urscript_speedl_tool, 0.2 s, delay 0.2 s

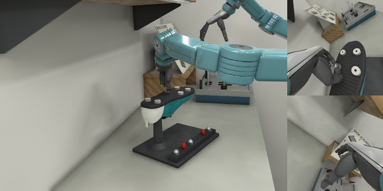R 335 117 1322, 0 100 0, -88 0 48, 96, tips 15 -12 123, 21 106 124, 4 106 125. L 74 275 999, 0 100 0, 10 0 -100, 8, tips 19 -30 106, 18 -63 108, 6 -43 70. Base. Camera 470, -1 28 96, 100 5 0

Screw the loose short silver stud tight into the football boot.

speedl(in_tool([0.000, 0.000, 0.000, 0.00, 0.00, 0.00]), a=5) # right
rq_move(0) # right
set_thumb([0.000, 0.000, 0.000]) # right
set_index([0.000, 0.000, 0.000]) # right
set_middle([0.000, 0.000, 0.000]) # right
speedl(in_tool([0.003, 0.007, 0.001, -0.01, 0.00, -1.79]), a=5) # left
rq_move(216) # left
set_thumb([-0.005, 0.004, -0.007]) # left
set_index([-0.005, -0.012, 0.000]) # left
set_middle([0.000, 0.000, 0.009]) # left
set_base([0.000, 0.000, 0.00])
